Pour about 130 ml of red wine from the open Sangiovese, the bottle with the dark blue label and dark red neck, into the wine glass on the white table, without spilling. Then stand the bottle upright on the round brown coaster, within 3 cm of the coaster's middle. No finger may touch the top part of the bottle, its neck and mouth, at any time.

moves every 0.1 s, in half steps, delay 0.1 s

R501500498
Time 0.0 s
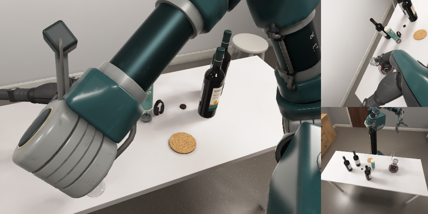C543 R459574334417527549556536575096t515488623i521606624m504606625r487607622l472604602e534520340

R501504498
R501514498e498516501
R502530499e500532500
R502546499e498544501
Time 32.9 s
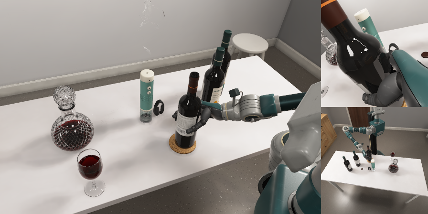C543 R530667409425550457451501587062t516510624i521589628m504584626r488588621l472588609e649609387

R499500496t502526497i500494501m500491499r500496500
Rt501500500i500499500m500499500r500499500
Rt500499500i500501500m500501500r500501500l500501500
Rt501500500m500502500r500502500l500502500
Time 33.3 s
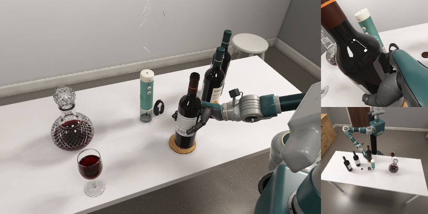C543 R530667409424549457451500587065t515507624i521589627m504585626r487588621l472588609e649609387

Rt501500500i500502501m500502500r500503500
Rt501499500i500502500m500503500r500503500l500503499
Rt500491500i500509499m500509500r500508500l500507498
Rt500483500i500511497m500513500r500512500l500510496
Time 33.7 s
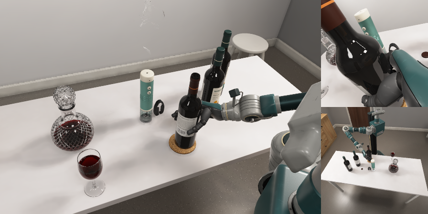C543 R530667409424549457451501587071t515505624i521594627m504588626r487592621l472591608e649609387

Rt500481498i500513496m500516499l500511495
Rt500490498i500507498r500507500l500508496
Rt500498500i500502500r500505500
Rm500502500
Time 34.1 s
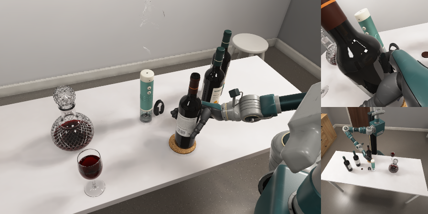C543 R530667409425550457451501587096t515487622i521607624m504605625r487604621l472603603e649609387

hold
hold
hold
hold
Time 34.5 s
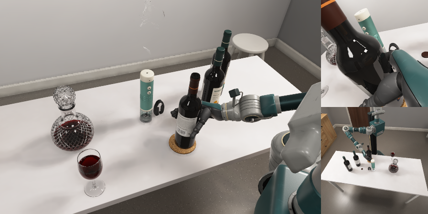C543 R530667409425550457451501587096t515488623i521606624m504606625r487607621l472604602e649609387

R507500502
R522500510
R547500520
R572500525
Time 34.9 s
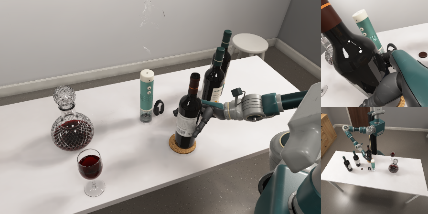C543 R534667411425550457451501587096t515488623i521606624m504606625r487607621l472604602e649605387

R590500517
R596500501500502500500
R586500487
R565498481
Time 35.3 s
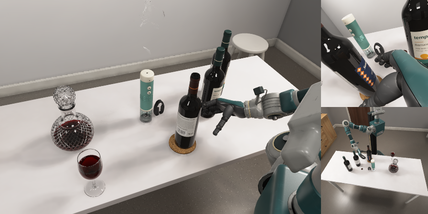C543 R552667413424550458452500588096t515488623i521606624m504606625r487607621l472604602e648589381

R539500484
R516500491
hold
hold
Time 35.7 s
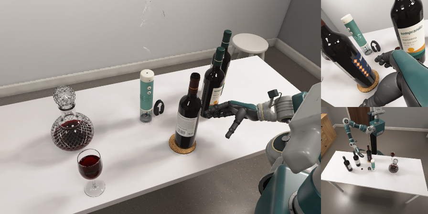C543 R560667411424550458452500588096t515488623i521606624m504606625r487607621l472604602e648584376

hold
hold
R498500499
hold
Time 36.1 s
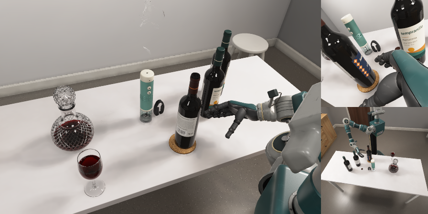C543 R559667411424550458452501588096t515488623i521606624m504606625r487607621l472604602e648584376

hold
R498500499
hold
hold
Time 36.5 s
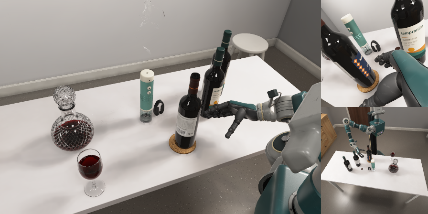C543 R559667411424550458452501588096t515488623i521606624m504606625r487607621l472604602e648584376

R498500501
hold
hold
hold
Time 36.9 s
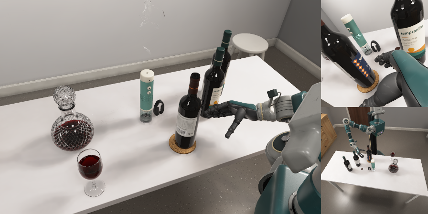C543 R559667411424550458452501588096t515488623i521606624m504606625r487607621l472604602e648584376

hold
hold
hold
hold
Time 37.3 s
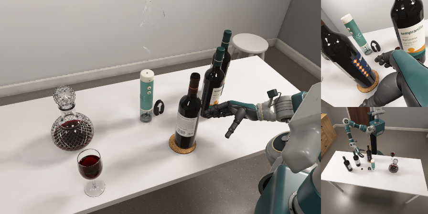C543 R559667411424550458452501588096t515488623i521606624m504606625r487607621l472604602e648584376

hold
hold
hold
hold
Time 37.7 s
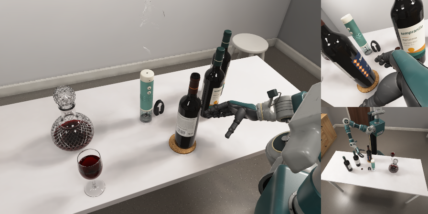C543 R559667411424550458452501588096t515488623i521606624m504606625r487607621l472604602e648584376

hold
hold
hold
hold
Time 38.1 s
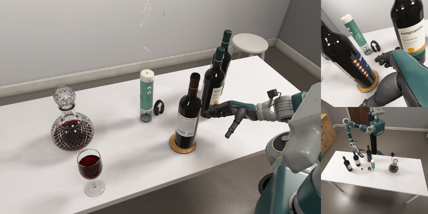C543 R559667411424550458452501588096t515488623i521606624m504606625r487607621l472604602e648584376

hold
hold
hold
hold
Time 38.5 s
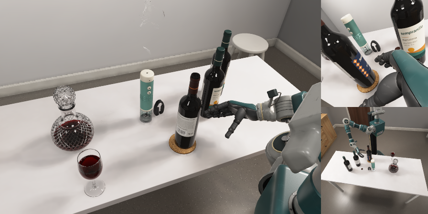C543 R559667411424550458452501588096t515488623i521606624m504606625r487607621l472604602e648584376

hold
hold
hold
hold
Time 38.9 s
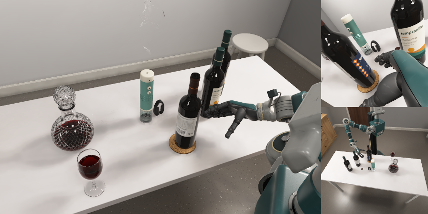C543 R559667411424550458452501588096t515488623i521606624m504606625r487607621l472604602e648584376

hold
hold
hold
hold
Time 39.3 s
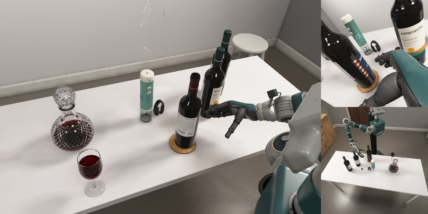C543 R559667411424550458452501588096t515488623i521606624m504606625r487607621l472604602e648584376

hold
hold
hold
hold
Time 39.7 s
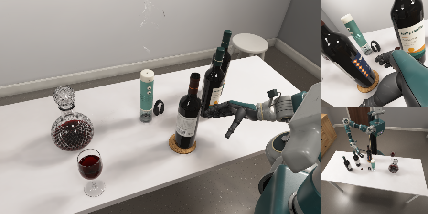C543 R559667411424550458452501588096t515488623i521606624m504606625r487607621l472604602e648584376

hold
hold
hold
hold
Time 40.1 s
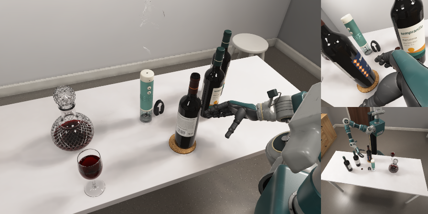C543 R559667411424550458452501588096t515488623i521606624m504606625r487607621l472604602e648584376

done
